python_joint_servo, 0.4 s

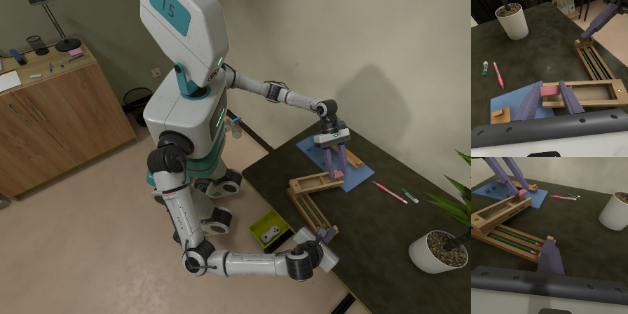R joints 32 41 -11 87 -97 72 -45, 601 -248 55, 49 66 -57, 81 -59 0, 0. L joints 61 21 -50 82 -114 68 -12, 623 -7 79, 38 -60 -71, -84 -54 0, 47. Torso joints 217. Base. Camera 358 -596 855, -16 59 -79, 97 23 -2
right.servo_j([0.561, 0.710, -0.196, 1.519, -1.691, 1.260, -0.783])
right.gripper.move(0.000)
left.servo_j([1.066, 0.359, -0.865, 1.437, -1.988, 1.186, -0.213])
left.gripper.move(0.047)
torso.move(0.217)
base.move(0.000, 0.000, 0.000)

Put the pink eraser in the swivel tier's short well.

right.servo_j([0.562, 0.709, -0.201, 1.516, -1.695, 1.263, -0.783])
left.servo_j([1.062, 0.363, -0.861, 1.438, -1.913, 1.206, -0.314])
left.gripper.move(0.046)
